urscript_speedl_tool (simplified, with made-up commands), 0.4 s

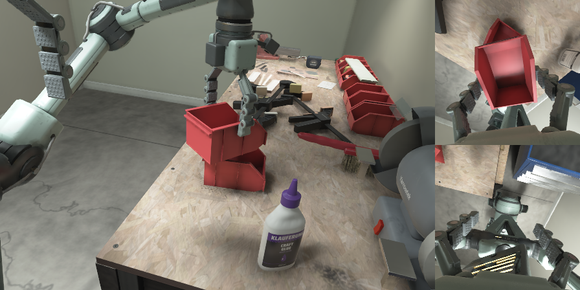R -180 125 241, 0 100 0, -25 0 -97, 116. L 33 253 540, 0 100 0, 56 0 -83, 102. Camera 1317, 3 50 87, 100 -6 0

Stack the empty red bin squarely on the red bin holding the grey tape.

right: speedl(in_tool([0.000, 0.000, 0.000, 0.00, 0.00, 0.00]), a=5)
right: rq_move(0)
left: speedl(in_tool([0.044, -0.006, -0.003, 0.00, 0.01, 0.72]), a=5)
left: rq_move(44)
